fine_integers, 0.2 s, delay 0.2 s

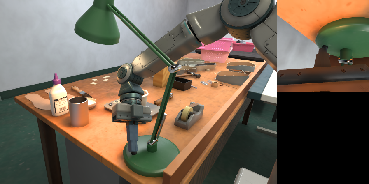R 1 470 40, -48 -48 -73, 85 -47 -25, 0. Camera -332 200 373, 74 57 -36, 62 -78 4
125,46980,4018,23340,15269,-10733,0

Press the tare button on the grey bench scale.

4724,50030,6462,24200,16960,-9779,23
